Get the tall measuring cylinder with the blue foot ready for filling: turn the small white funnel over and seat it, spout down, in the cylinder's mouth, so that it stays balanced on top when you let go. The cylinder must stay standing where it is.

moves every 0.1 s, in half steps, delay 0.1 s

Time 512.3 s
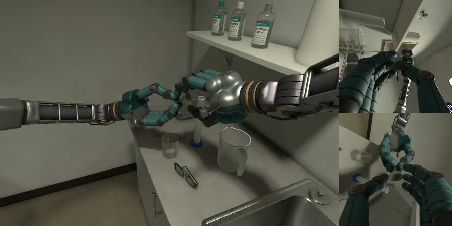C531 R523576408445540573467409525046t500463731i537535734m500537734r463535734e568480251 L508585417591467474472406521004t500516731i537492733m500483735r463492733e366568358

Lt500502500i500498500m500498500r500498500
Lt500503500i500497500m500498499r500497500
Lt500503500i500496500m500497500r500496500
Lt500508500i500489501m500493500r500489501
Li500489501m500496500r500489501
Li500491501r500491501
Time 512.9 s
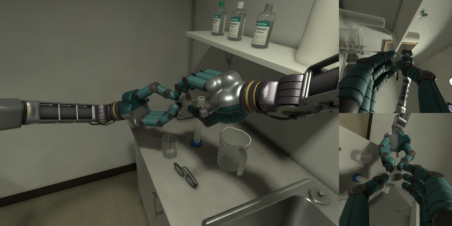C531 R523576408445540573467409525046t500463731i537535734m500537734r463535734e568480251 L508585417591467474472406521013t500520731i537487733m500479735r463487733e366568358

Li500495501r500495501
R503494494 L493498499t500505501i500494501m500497500r500494501
R510490493 L484502502
R521486490 L468510507t500506500i500494500m500495499r500494500
R531482488499500499500 L449516515t500505500i500495500m500496500r500495500
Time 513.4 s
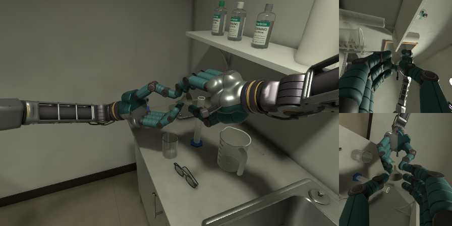C531 R524576408445540573467409525046t500463731i537535734m500537734r463535734e568479251 L506586417591468474472406521025t500527732i537475735m500474735r463475735e366568358

R530482493499498493500 L434522519t500504500i500496500m500496500
R518482504498496487500 L427526523t500505500i500495500m500495500r500495500
R507488518496496482500 L424528523t500505500i500495500m500495500r500496500
R504490527493496473500 L425528525t500505500i500495500m500495500r500495500
R504488532491496469500 L436522519m500497500
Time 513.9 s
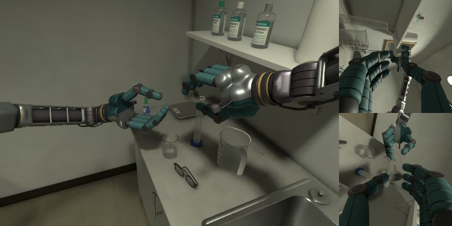C531 R530573409447546571458413526046t500463731i537535734m500537734r463535734e562473254 L488594423591468474473406521039t500535732i537467735m500467735r463468735e362572356

R507484535491496463500 L451514513
R509486537490496462500 L470508507
R507486538491496460500 L487502502
R507486538491496460500 L497498497
R509486537491496460500
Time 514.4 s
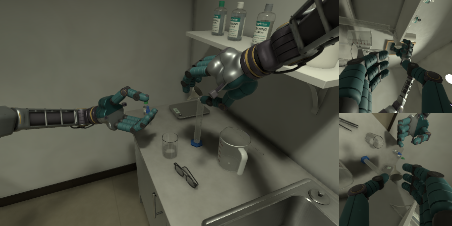C531 R532572417459564565435429528046t500463731i537535734m500537734r463535734e549465263 L479598427591468474473406521044t500537732i537465735m500465735r463465735e363575355

R509486537491496460500
R506488537490496459500
R505488538490496459500
R505488538491496460500
R507488538493496459500
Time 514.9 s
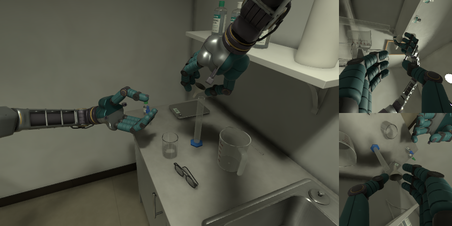C531 R535570427478579557415456528046t500463731i537535734m500537734r463535734e529460276 L479597427591467474472406521044t500537732i537465735m500465735r463465735e364575355

R507490535493496459500
R504490532494496463500
R503490528494498469500
R506492520496500476500
R503494511498500484500
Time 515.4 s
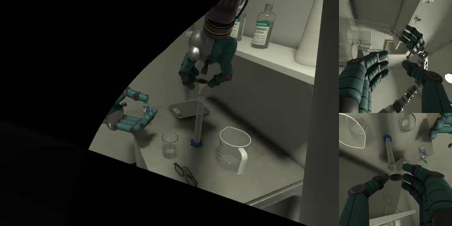C531 R537569436501586551404486526046t500463731i537535734m500537734r463535734e511461287 L479598427591467474472406521044t500537732i537465735m500465735r463465735e364575355

R503498503500500492500
hold
hold
hold
hold
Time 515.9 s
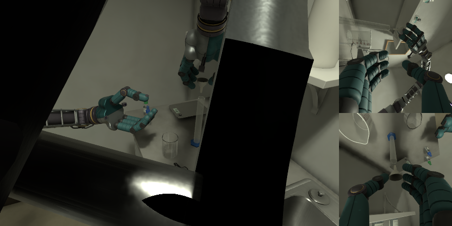C531 R537568438507587550404493526046t500463731i537535734m500537734r463535734e506462290 L479597427591467474472406521044t500537732i537465735m500465735r463465735e364575355

hold
R506496494 L504494493
L507494493
hold
hold
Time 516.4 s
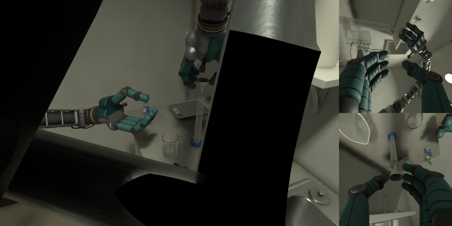C531 R538568438507586550404493526046t500463731i537535734m500537734r463535734e506462290 L479597426591467474472406521044t500537732i537465735m500465735r463465735e364575355

R501498496
hold
R501498496
R501502496
R501510496
R501520496
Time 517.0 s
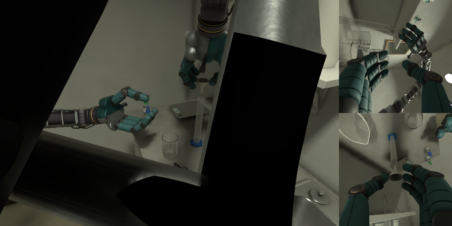C531 R538569438507586550404493526046t500463731i537535734m500537734r463535734e506462290 L479597426591467474472406521044t500537732i537465735m500465735r463465735e364575356

R503526497e497520517
R504528496
R501528496503500500500
R501528496
R501526496
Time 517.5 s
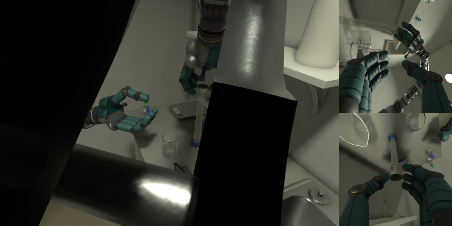C531 R539576438507586550404493526046t500463731i537535734m500537734r463535734e506464292 L479597427591467474472406521044t500537732i537465735m500465735r463465735e364575356

R501522496
R501516496
R501510496
R501506496
hold
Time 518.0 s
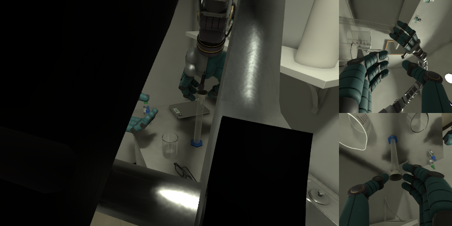C531 R539582438507586551404493526046t500463731i537535734m500537734r463535734e507466293 L479597427591467474472406521044t500537732i537465735m500465735r463465735e364575356

hold
hold
hold
hold
hold
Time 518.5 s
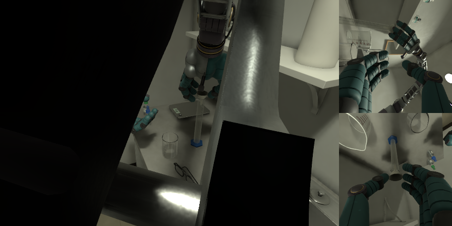C531 R539583438507586551404493526046t500463731i537535734m500537734r463535734e507466293 L479597426591467474472406521044t500537732i537465735m500465735r463465735e364575356

hold
R500498497t500501500m500497499
Rm500499500
Rt500499500i500501500m500501500r500501500
R501494496
R501490493t500499500i500502500m500501500r500502500
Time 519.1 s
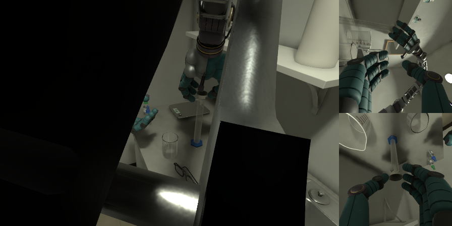C531 R538583438507586551404493526048t500462732i537535734m500538735r463535734e507466293 L479597426591467474472406521044t500537732i537465735m500465735r463465735e364575356

R500482492i500501500r500501500
R498466487t500496500i500504500m500503500r500504500
R498450482t500497500i500503500m500502500r500503500
R498434476t500492500i500508500m500508500r500508500
R496424470t500488500i500512500m500512500r500512500
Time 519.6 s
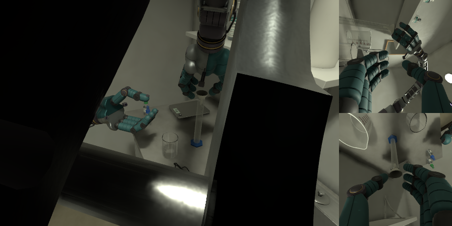C531 R538576436507586551404493526053t500459732i537539734m500541735r463539734e506460288 L479597427591467474472406521044t500537732i537465735m500465735r463465735e364575356

R497418472t500485500i500515500m500514500r500515500
R496420473m500509500
R497436477
R497452483e490494496
R500472489
